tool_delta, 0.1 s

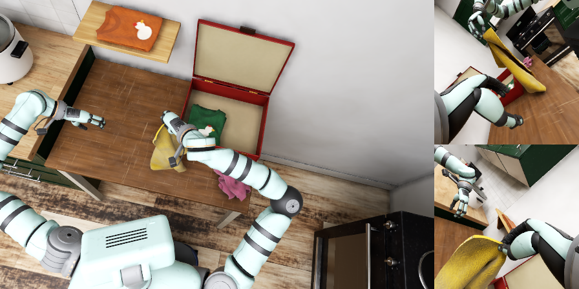R -59 819 405, -24 91 35, -53 -42 74, 0, tips 16 38 102, 17 46 105, 4 45 104. L -330 974 453, 26 97 2, -96 26 -5, 52, tips 12 -7 105, 18 -72 105, 3 -72 105. Base. Camera 2036, 11 92 38, 99 -12 0

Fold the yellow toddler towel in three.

R505524476495497505500t501523487i500482491m501493496 L500501499504501503499t500500500i500500500m500500500 B500500500
